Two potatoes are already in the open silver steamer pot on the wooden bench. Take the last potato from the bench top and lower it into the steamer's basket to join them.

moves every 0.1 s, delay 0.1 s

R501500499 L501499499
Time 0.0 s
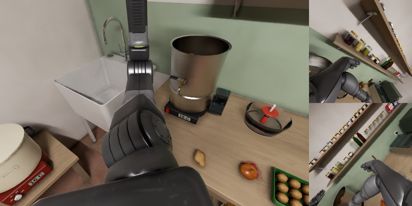C542 R595488227474513596597504526096t515488623i521606624m504606625r487607622l472604602e591554143 L543492366586514451450501413096t515512623i521394624m504394625r487393622l472396602e485565365

L502504497502501500500
L505513494506503501500
R500499498 L508525491510505502500
L512535488514507503500r500501500
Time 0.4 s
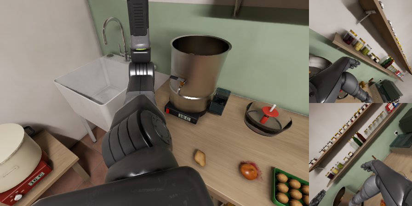C542 R595488228474513596597504526096t515488623i521606624m504606625r487607622l472604602e591554143 L544497365584518449448506415096t515512623i521394624m504394625r487393622l472396602e488569365

L514542486517508504500t500497501i500502501m500501500l500501500
L514545485518509504500t500492502i500504501m500502500r500502500l500502501
L514547484518510505500t500499500i500501500m500501500
L513548484519510504500t499500500i500501500m500503500r500503500l500503502
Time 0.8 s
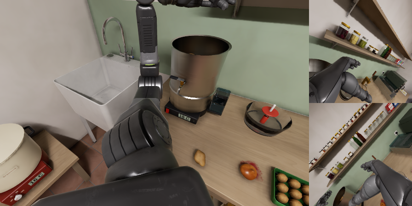C542 R594488227474513596597504526096t515488623i521606624m504606625r487607622l472604602e590554143 L549515359577534446438522425095t515507624i521398625m504395625r488395622l472397603e496583361

L512548483519510504500t500502500r500502500l500502501e508535484
L511548483519510504500t500499500m500501500r500501500l500498499e496535483
L510548483518510505500t500497501i500503501r500502500l500501500e492532483
L509548483518510504500t500499500i500502500m500501500r500501500l500501500
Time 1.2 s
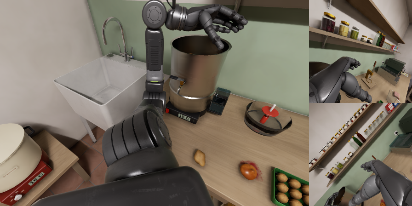C542 R594488227474513596597504526096t515488623i521606624m504606625r487607622l472604602e590553143 L553535353567552447427535441095t515508624i521398625m504397625r488398622l472399604e496596354

L508548483518509504500t500498500i500501500m500501500r500503500l500502501e491531479
L507549482519510504500t500493501i500503501m500502500r500504500l500501501e484529479
L505549482519510504500t500498500i500503500m500503500r500502500l500501501e484527478
L504549482518510504500t500497500i500502500m500501500r500503500
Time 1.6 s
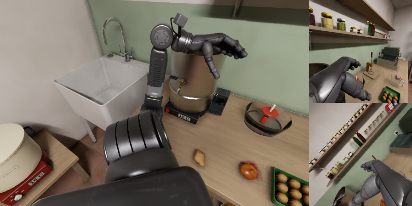C542 R595488227474513596597504526096t515488623i521606624m504606625r487607622l472604602e590554143 L555555347558567453419543461087t515503625i521402626m504399625r488401622l472401605e492608346

L503548482518510504500t500490501i500505500m500503500l500502501
L502549482518511504500t500501500i500499500m500501500l500502501
L500549482518511504500t500496500i500503500m500503500r500501500
L498549482518511504500t500503499i500501500m500503500r500502500l500501501
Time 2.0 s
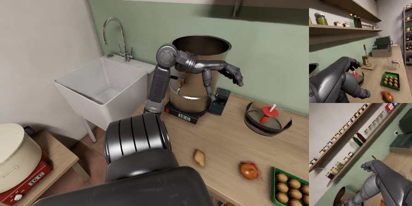C542 R594488227474513596597504526096t515488623i521606624m504606625r487607622l472604602e590553143 L556575341548580464413546484082t515499625i521404626m504401625r488403621l472403606e488618336

L496548482518511504500t501500500i500501500m500501500
L495547482518511504500t500492500i500504500m500504500
L494548482518511505500t500499500i500499500m500501500e481517468
L493548482518511505500t500494500i500502500m500503500
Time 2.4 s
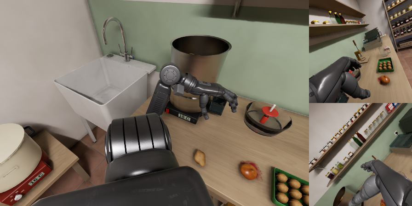C542 R594488227474513596597504526096t515488623i521606624m504606625r487607622l472604602e590553143 L554594335539589478409542508073t515495625i521407626m504405625r488405621l472404606e481626323

L492547482517511504500t500506499i500498499m500501500
L491547482517511504500
L490546483517511504500i500498500m500499500
L489546483518512505500e473504465
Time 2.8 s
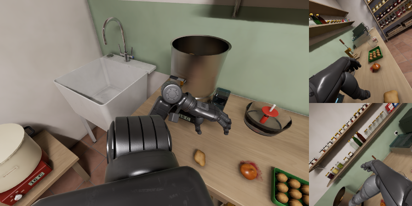C542 R594488227474513596597504526096t515488623i521606624m504606625r487607622l472604602e590553144 L550613329532595494410532530079t515500624i521405625m504406625r488405621l472404606e471629310

L490543484516511505500
R501500500 L491538485515510504500e473497473
L492531488512508503500e468491485
L494523491509506502500e472490492
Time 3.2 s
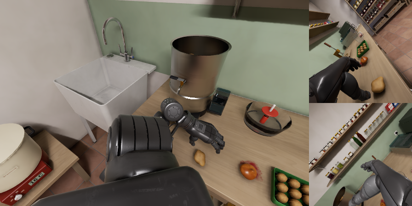C542 R595489228474513596597504526096t515488623i521606624m504606625r487607622l472604602e590554144 L546629324527596509414520547080t515500624i521405626m504405625r488405621l472404606e460628300

L496514495505503501500
hold
hold
hold
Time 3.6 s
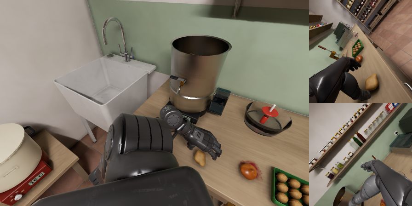C542 R595488228474513596597504526096t515488623i521606624m504606625r487607622l472604602e591554144 L545632323527596513415517550080t515500624i521405626m504405625r488405621l472404606e455627298

hold
hold
L501499500
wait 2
L501501500
L500507500
L499515500e489495497
L499523500e482491498
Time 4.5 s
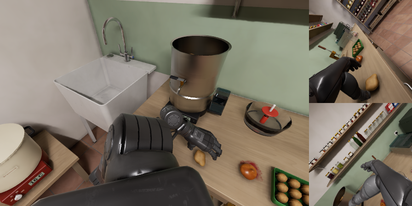C542 R595488228474513596597504526096t515488623i521606624m504606625r487607622l472604602e591554144 L545634323526596513415517550080t515500624i521405626m504405625r488405621l472404606e454626297

L499527501t500498500i500502500m500503500r500503500l500499500e484492497
L501525501t500496500i500501500m500501500l500502501e487492499
L502520501t500491501i500503500m500502500r500505500l501506502e489492504
L502514501t500497500i500504500m500504500l500503501e492493505
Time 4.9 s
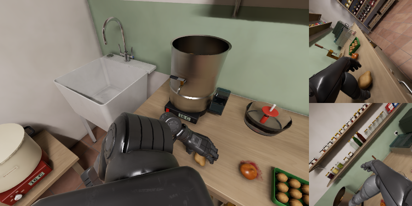C542 R594488228474513596597504526096t515488623i521606624m504606625r487607622l472604602e591553144 L545643323526596513415517550076t515498624i521407626m504407625r488408621l472405607e448623297

L502510501t500499500i500504500l500502501
L501505501t500498500i500501500m500501500
Lt500491500i500503500m500502500
Lt500501500i500501500m500501500
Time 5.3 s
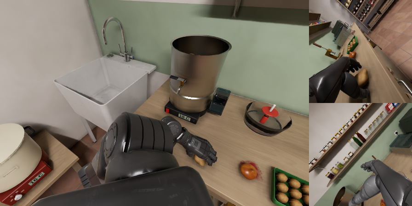C542 R595488228474513596597504526096t515488623i521606624m504606625r487607622l472604602e591554144 L545647323526596513415517550069t515494625i521410626m504410625r488411621l472408608e447622298

L501500500t500498500i500504500m500505500r500505500l500504501
Lt500497500i500504500m500505500l500505501
Lt500497500i500504500m500505500r500505500l500505500
Lt500497500i500504500m500505500r500505500l500504500
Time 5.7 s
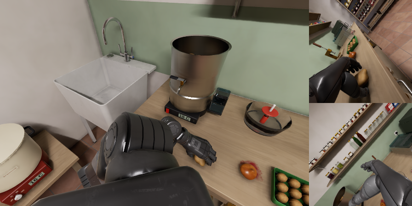C542 R595488228474513596597504526096t515488623i521606624m504606625r487607622l472604602e591554144 L545647323526596513415517550059t515489625i521415626m504415625r488415621l472413609e448622298

Lt500497500i500504500m500505500r500505500l500504500
Lt500497500i500505500m500505500r500505500l500505500
Lt500497500i500505500m500505500r500505500l500504500
Lt500496500i500505500m500505500r500505500l500504500
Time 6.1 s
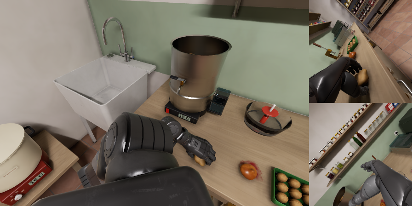C542 R595488228474513596597504526096t515488623i521606624m504606625r487607622l472604602e591554144 L545647323527596513415517550050t515486625i521420626m504421625r488421622l472419609e448622297

Lt500496500i500505500m500505500r500505500l500505500
Lt500496500i500505500m500505500r500505500
Lt500501500i500501500m500505500r500505500l500504500
Lt500499500i500502500m499500500r500504500l500505500
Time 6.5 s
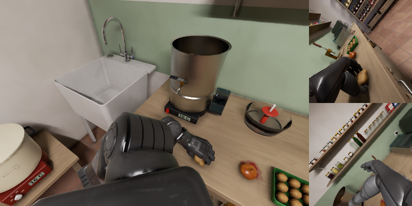C542 R595488228474513596597504526096t515488623i521606624m504606625r487607622l472604602e591554144 L545647323527596513415517550043t515483625i521425626m504427625r488428622l472425609e448622298

Lt500492499i500504499m500500499
Lt501486498i500507499m500501499
Lt501484497i500508499m500504499
Lt501486497r500502499
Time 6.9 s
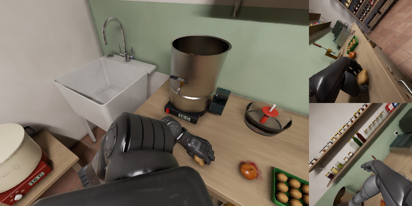C542 R595488228474513596597504526096t515488623i521606624m504606625r487607622l472604602e591554144 L545647323527596513415517550040t515481624i521425626m504427625r488430622l472429609e448622297

Lt501486497i500510498m500506499l500502500
hold
hold
L501489501499499500500
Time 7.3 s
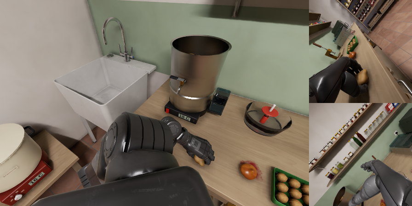C542 R595488228474513596597504526096t515488623i521606624m504606625r487607622l472604602e591554144 L545647323527596513415517550039t515481624i521426625m504428625r488431621l472431609e448622297

L501476502497497500500
L501460506494494499500
L502450510492491499500e511501522
L503444517492490499500e517501530
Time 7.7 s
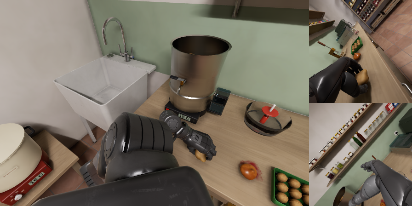C542 R595488228474513596597504526096t515488623i521606624m504606625r487607622l472604602e591554144 L545634325527596508412521543039t515481624i521426625m504428625r488431621l472431609e449622303

L503443521492489499500
L503444524493489499500
L503444525494489499500
L502443525496488498500
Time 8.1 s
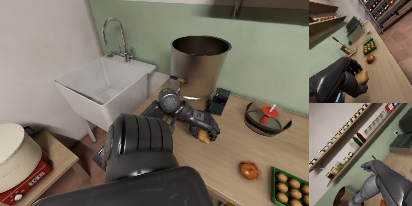C542 R595489228474513596597504526096t515488623i521606624m504606625r487607622l472604602e591554144 L546612333527596503407526527039t515481624i521426625m504428625r488431621l472431609e457620318

L500444525496487498500
L499444524497486499500
L499443524498486499500
L499443524499486499500
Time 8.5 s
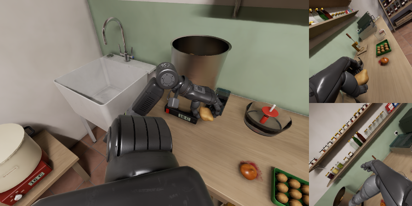C542 R595489228474513596597504526096t515488623i521606624m504606625r487607622l472604602e591554143 L546593342528596503405528511039t515481624i521426625m504428625r488431621l472431609e462615331

L498444524499485499500
L498444525499484499500
L497445526500483499500
L497446528500483499500
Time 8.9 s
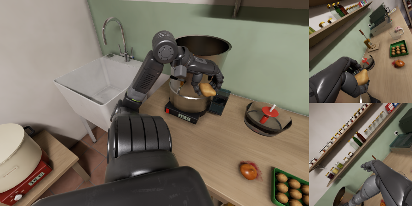C542 R595489228474513596597504526096t515488623i521606624m504606625r487607622l472604602e591554143 L545569353529595509405530489039t515481624i521426625m504428625r488431621l472431609e468596351

L497448530500482499500
L497451534501481499500
L497454537501480500500t500485498r500501500
L497460542501479500500
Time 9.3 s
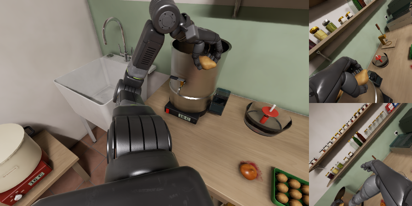C542 R595489228474513596597504526096t515488623i521606624m504606625r487607622l472604602e591554143 L543550367527595516411531466039t515481624i521426625m504428625r488431621l472431609e471579360

L498468547501479500500
L498479551502479500500
L499488554502479501500
L500497556502479501500
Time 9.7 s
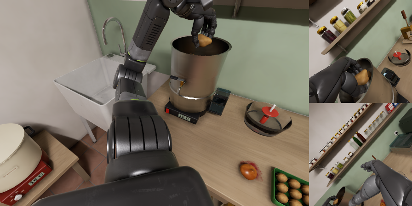C542 R595489228474513596597504526096t515488623i521606624m504606625r487607622l472604602e591554143 L542541387521595523424531442039t515481624i521426625m504428625r488431621l472431609e473568363

L500504556502480501500
L500516549500482502500
L500526540497486503500
L501534525491492505500
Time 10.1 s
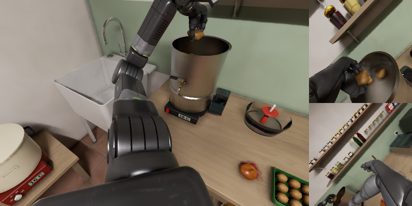C542 R595489227474513596597504526096t515488623i521606624m504606625r487607622l472604602e590554143 L541546406513596526440528425039t515481624i521426625m504428625r488431621l472431609e473566363

L501536513485497507500
L502537505482500508500
L502538502483501508500
L502539501487501506500e496502499
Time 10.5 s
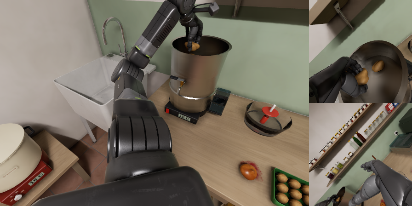C542 R595489227474513596597504526096t515488623i521606624m504606625r487607622l472604602e590554143 L541561409502600505440505420039t515481624i521426625m504428625r488431621l472431609e473566363

L501537500492500504500
L500532499
L500524499
L500519498
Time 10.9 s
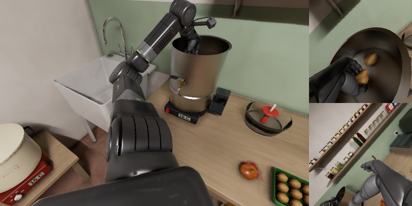C542 R595488227474513596597504526096t515488623i521606624m504606625r487607622l472604602e590553143 L541574409499600498440497420039t515481624i521426625m504428625r488431621l472431609e471570362

L500513498
L500510499
L500507499
hold
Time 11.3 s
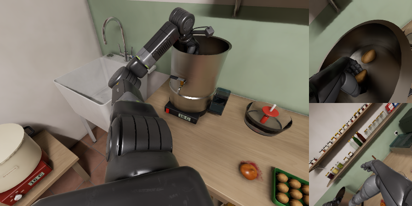C542 R595488227474513596597504526096t515488623i521606624m504606625r487607622l472604602e590553143 L541579409499600498440498420039t515481624i521426625m504428625r488431621l472431609e469573361

hold
L501501499
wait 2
Lt501493499i500504499m500503499r500501500
Lt501500500i500500501m500500501r500500501
Lt500501500i500499500m500499500r500499500l500499500
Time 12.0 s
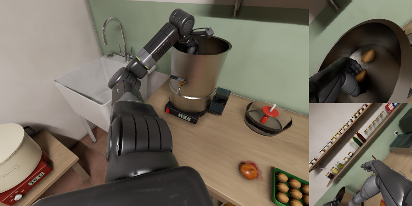C542 R595488227474513596597504526096t515488623i521606624m504606625r487607622l472604602e591553143 L541579410499600498440498420040t515482624i521426625m504428625r488431621l472431609e470573361

Lt500501500i500498500m500498500r500498500l500498500
Lt500501500i500498500m500497500r500497499l500497500
Lt500502500i500497500m500497500r500496500l500496500
Lt500507500i500494500m500492500r500489500l500488500
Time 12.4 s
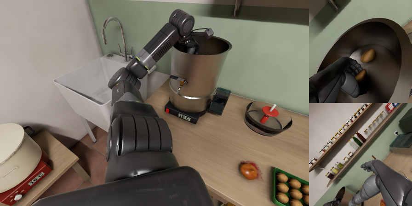C542 R594488227474513596597504526096t515488623i521606624m504606625r487607622l472604602e590553143 L541579409499600498440498420045t515484625i521423626m504425626r488428621l472428609e469573361

Lt500505500i500495500l501490500
Ll501493500
L500499499t501500500l500496500
L500495499t500502500i500497500m500497500r500496500l500495500
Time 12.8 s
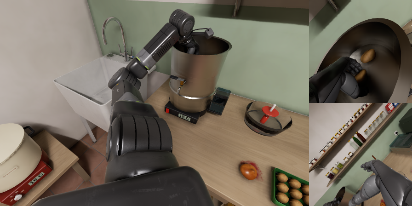C542 R595488227474513596597504526096t515488623i521606624m504606625r487607622l472604602e590553143 L541579409499600498440498420057t515489625i521418626m504418626r488418621l473416610e469573361

L500488499l500496500
L501477499t500502500
L500466499
L500459498504500498500
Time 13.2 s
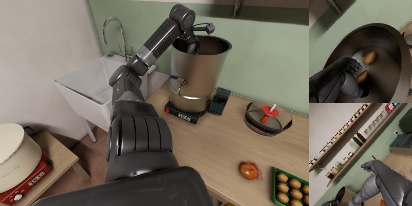C542 R595488227474513596597504526096t515488623i521606624m504606625r487607622l472604602e590553143 L541572409499600498440498420061t515491625i521415626m504415626r488414621l473412610e471569362

L499456497510500496500
L499460496515500494500
L498464496517499493500
L498466494517499492500
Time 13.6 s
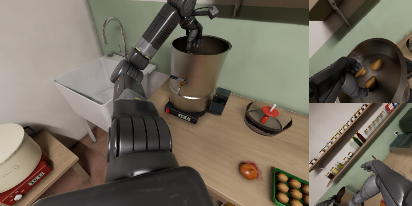C542 R595488227474513596597504526096t515488623i521606624m504606625r487607622l472604602e590553143 L541557409506599515440515421061t515491625i521415626m504415626r488414621l473412610e472567363

L496463489516499492500
L493462480513500494500
L487465469
L483473459e499492501
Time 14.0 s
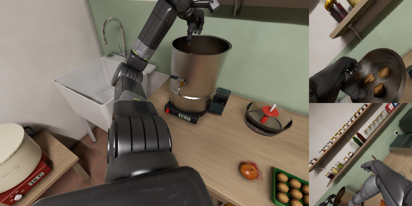C542 R595488227474513596597504526096t515488623i521606624m504606625r487607622l472604602e590553143 L539543403514594532443534425061t515491625i521415626m504415626r488414621l473412610e472568363

L480483453
L481492454
L483495459
L487497467e492496499
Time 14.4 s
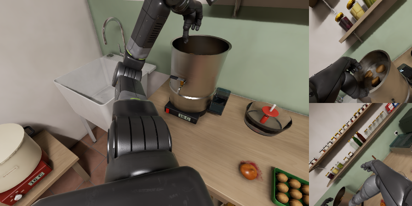C542 R595488227474513596597504526096t515488623i521606624m504606625r487607622l472604602e591553143 L531538387514594532443534425061t515492625i521415626m504415626r488414621l473412610e472568363

L491498475e484490497
L494499483e485490497
L497498491
hold
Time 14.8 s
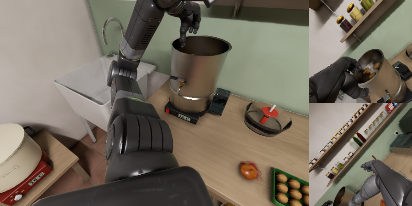C542 R595489228474513596597504526096t515488623i521606624m504606625r487607622l472604602e591554143 L528538380514594532443534425061t515492625i521415626m504415626r488414621l473412610e468565362

hold
hold
hold
hold
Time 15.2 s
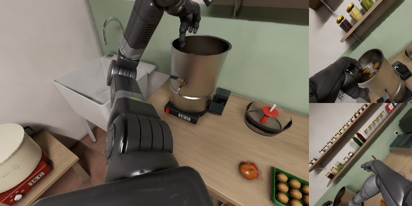C542 R595488228474513596597504526096t515488623i521606624m504606625r487607622l472604602e591554143 L528538380514594531443533425061t515491625i521415626m504415626r488414621l473412610e468565362

L501499498
L501499497
hold
hold
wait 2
